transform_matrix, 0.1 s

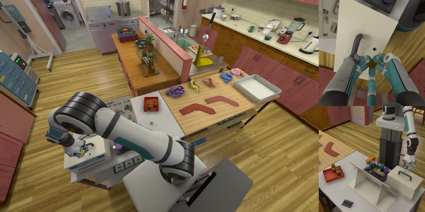R 527 376 222, 0 0 -100, -68 74 0, 19, tips 0 -16 147, 17 -5 146, 10 15 146, -10 15 146, -16 -6 146. Base. Camera 3 143 1018, 50 -40 -77, -62 -79 0
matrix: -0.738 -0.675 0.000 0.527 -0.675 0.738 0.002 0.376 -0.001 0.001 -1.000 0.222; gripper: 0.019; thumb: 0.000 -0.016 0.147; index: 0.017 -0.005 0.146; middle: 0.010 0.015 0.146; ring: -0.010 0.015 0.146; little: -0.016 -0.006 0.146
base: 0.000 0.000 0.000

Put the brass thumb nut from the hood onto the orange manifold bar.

matrix: -0.685 -0.729 -0.002 0.519 -0.729 0.685 0.000 0.328 0.001 0.001 -1.000 0.244; gripper: 0.004; thumb: 0.000 0.000 0.138; index: -0.002 0.001 0.134; middle: -0.003 -0.004 0.133; ring: 0.002 -0.002 0.134; little: 0.005 0.002 0.133
